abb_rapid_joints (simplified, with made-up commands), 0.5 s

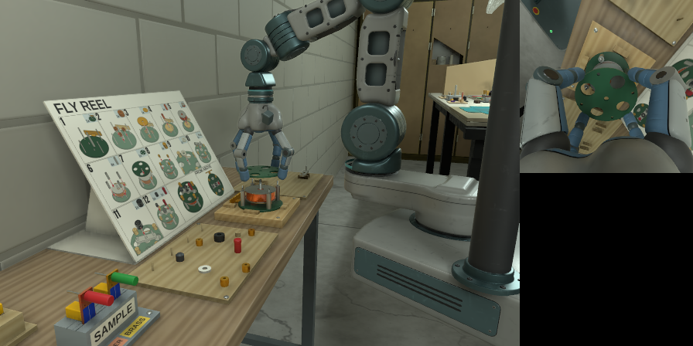R joints -13 -10 -9 129 0 59 8, 461 140 96, 1 0 -100, 97 25 1, 102, tips 0 -60 157, 60 0 157, 0 60 158, -61 0 158. Torso joints 583. Base. Camera -233 713 317, 75 -62 -25, -64 -77 -1
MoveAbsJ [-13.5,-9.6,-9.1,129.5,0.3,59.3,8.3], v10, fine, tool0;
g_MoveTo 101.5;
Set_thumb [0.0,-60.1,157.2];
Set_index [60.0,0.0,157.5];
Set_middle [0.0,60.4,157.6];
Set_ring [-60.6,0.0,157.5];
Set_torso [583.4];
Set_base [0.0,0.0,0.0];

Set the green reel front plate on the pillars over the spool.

MoveAbsJ [-15.1,-10.3,-10.6,131.0,0.3,59.5,9.7], v40, fine, tool0;
g_MoveTo 86.8;
Set_thumb [0.0,-39.8,154.9];
Set_index [28.4,0.0,151.5];
Set_middle [0.0,27.5,151.5];
Set_ring [-28.0,0.0,151.5];
